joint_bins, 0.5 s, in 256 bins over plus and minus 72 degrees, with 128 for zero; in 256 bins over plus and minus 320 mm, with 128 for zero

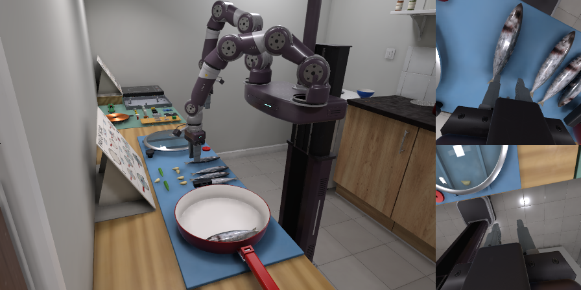R joints 60 21 37 106 0 16 -59, 219 -463 170, 0 0 -100, -1 -100 0, 35. L joints -37 53 34 67 -1 25 -132, 408 -71 56, 0 1 -100, -18 98 1, 33. Torso joints 871. Base. Camera 730 982 577, -35 -85 -39, -93 37 2

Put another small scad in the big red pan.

128 128 128 128 128 128 128 94 124 134 125 122 126 132 121 89 128 128 128 128
